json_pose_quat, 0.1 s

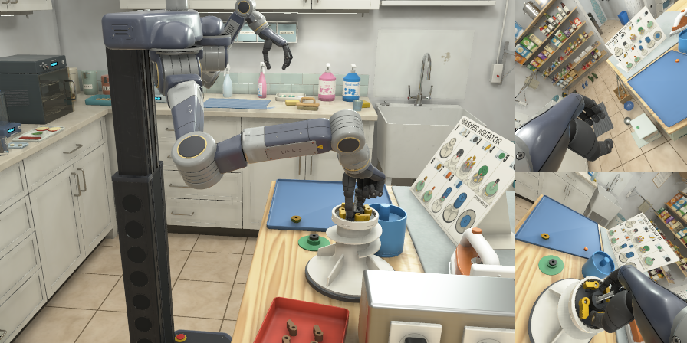R 517 -336 184, 0 0 -100, 48 88 0, 26, tips 15 18 124, 15 75 125, 6 45 78, -10 41 65, -22 40 57. L 281 421 406, 0 0 -100, -100 0 0, 40, tips 15 -19 124, 21 -74 125, 4 -75 125, -12 -75 122, -27 -77 109. Base. Camera 399 -1359 635, -10 94 -34, 99 10 0
{"right": {"position": [0.517, -0.336, 0.184], "rotation": [0.001, -0.246, -0.969, 0.001], "gripper": 0.026, "thumb": [0.015, 0.018, 0.124], "index": [0.015, 0.075, 0.125], "middle": [0.006, 0.045, 0.078], "ring": [-0.010, 0.041, 0.065], "little": [-0.022, 0.040, 0.057]}, "left": {"position": [0.281, 0.421, 0.406], "rotation": [0.001, -0.707, 0.707, 0.000], "gripper": 0.040, "thumb": [0.015, -0.019, 0.124], "index": [0.021, -0.074, 0.125], "middle": [0.004, -0.075, 0.125], "ring": [-0.012, -0.075, 0.122], "little": [-0.027, -0.077, 0.109]}, "base": [0.000, 0.000, 0.000]}

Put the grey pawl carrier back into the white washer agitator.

{"right": {"position": [0.517, -0.336, 0.190], "rotation": [0.001, -0.247, -0.969, 0.002], "gripper": 0.028, "index": [0.015, 0.078, 0.125], "middle": [0.005, 0.045, 0.080], "little": [-0.022, 0.040, 0.058]}, "left": {"rotation": [0.001, -0.707, 0.707, -0.001], "index": [0.021, -0.073, 0.125], "little": [-0.027, -0.078, 0.109]}}
